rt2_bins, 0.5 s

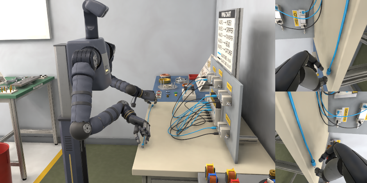R 341 -268 29, 6 -76 -64, 100 1 8, 8, tips 15 30 124, 15 63 126, 6 43 74, -10 40 66, -21 39 60. L 352 365 28, 16 75 -64, -99 14 -8, 8, tips 15 -30 124, 15 -63 126, 6 -44 74, -10 -40 66, -21 -39 59. Base. Camera 473 -1475 604, -12 96 -26, 99 11 -3

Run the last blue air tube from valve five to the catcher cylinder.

0 129 128 111 126 127 130 234 128 128 128 128 128 128 128 128 128 128 128 128 128 128 128 128 128 112 130 129 127 234 128 128 128 128 128 128 128 128 128 128 128 128 128 128 128 128 128 128
